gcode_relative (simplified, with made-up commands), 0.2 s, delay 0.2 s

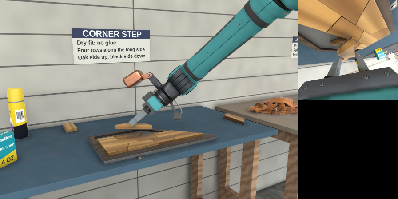R 518 380 76, 20 72 -66, -94 34 9, 42. Camera -312 429 325, 97 -12 -20, -12 -99 -1

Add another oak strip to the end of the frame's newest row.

G91 G1 X8.9 Y-21.6 Z-3.8 A0.7 B0.4 C12.4 S29.8
